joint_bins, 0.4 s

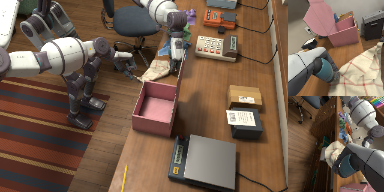R joints 75 66 -91 130 18 -39 8, 533 -166 792, 47 -15 -87, 29 96 -1, 0, tips 14 53 152, 29 59 154, 9 55 79. L joints 57 24 -44 95 49 -68 -6, 706 -14 784, -8 -5 -100, -63 77 1, 0, tips 22 -48 154, 25 -67 156, 9 -56 78. Torso joints 476. Base. Camera 1004 -1024 1743, -28 60 -75, 91 42 0

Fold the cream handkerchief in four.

126 118 133 117 119 127 128 1 128 128 128 128 128 128 128 128 128 137 124 130 107 136 131 114 0 128 128 128 128 128 128 128 128 128 128 128 128 128
